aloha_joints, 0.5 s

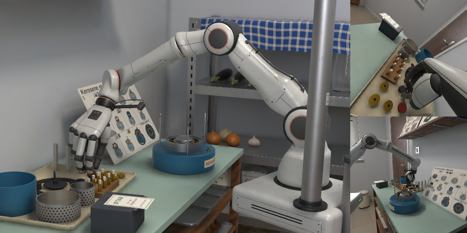R joints -20 42 77 23 74 -137, 628 348 54, 11 6 -99, -37 93 1, 33, tips 21 39 177, 34 94 178, 9 94 178, -14 57 94, -30 56 85. Torso joints 457. Base. Camera -789 1433 607, 68 -70 -21, -72 -70 2
[-0.341, 0.736, 1.348, 0.402, 1.294, -2.388, 0.24, 0.021, 0.039, 0.177, 0.034, 0.094, 0.178, 0.009, 0.094, 0.178, -0.014, 0.057, 0.094, -0.030, 0.056, 0.085, 0.457, 0.000, 0.000, 0.000]

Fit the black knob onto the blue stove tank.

[-0.343, 0.751, 1.354, 0.410, 1.283, -2.396, 0.25, 0.021, 0.039, 0.177, 0.034, 0.094, 0.178, 0.009, 0.094, 0.178, -0.014, 0.057, 0.094, -0.030, 0.056, 0.084, 0.457, 0.000, 0.000, 0.000]
